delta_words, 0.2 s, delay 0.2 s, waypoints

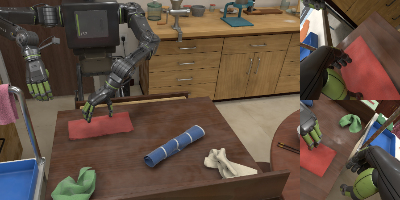R -389 565 910, 16 99 5, 29 1 -96, 36, tips 15 21 124, 21 72 125, 4 72 125, -13 73 121, -27 75 109. L -196 655 889, 3 99 -11, 97 0 25, 72, tips 15 -3 124, 21 -90 125, 4 -90 125, -12 -91 122, -27 -92 108. Base. Camera 1496, 1 54 84, 100 -1 0

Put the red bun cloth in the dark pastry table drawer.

R right 0 tipaway 0 close 1t500501500i500500500m500500500r500500500 L down 12 tipaway 0 open 1t500500500i500500500m500499500r500500500l500499500 B501500500
